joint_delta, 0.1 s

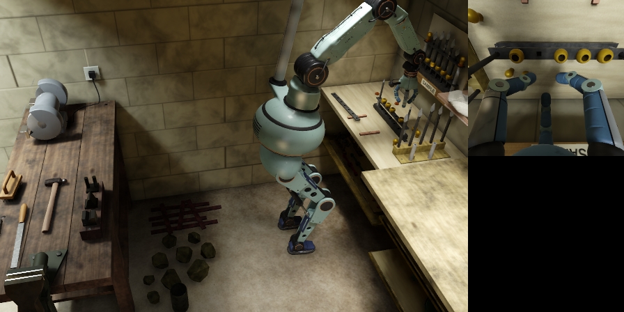R joints -4 32 102 -1 33 -55, 493 38 838, 6 1 -100, 50 87 4, 38, tips 0 -27 147, 23 13 146, -23 13 147. Torso joints 242. Base. Camera -709 -1613 1963, 16 77 -62, 98 -20 0

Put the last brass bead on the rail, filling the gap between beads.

R531535444511520552501i500500500m500500500
